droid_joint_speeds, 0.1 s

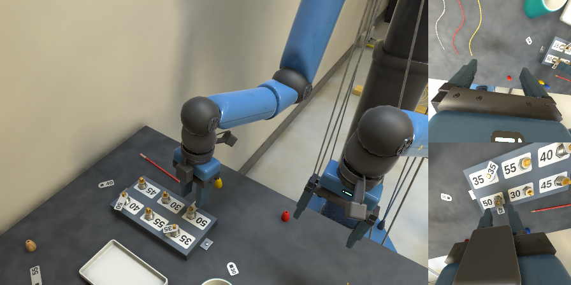R joints 21 11 99 -1 -104 -3, 491 -380 937, 9 -6 -99, -31 -95 2, 36. L joints -34 26 93 4 -107 -151, 518 -93 1027, 13 -16 -98, -12 -98 15, 94. Torso joints 768. Camera 968 -121 1602, -67 -29 -68, -40 92 0

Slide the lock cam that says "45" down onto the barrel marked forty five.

[-0.02, -0.15, -0.09, -0.03, 0.31, -0.22, 0.61, 0.00, 0.01, -0.02, 0.00, 0.01, 0.00, 0.00, 0.000]
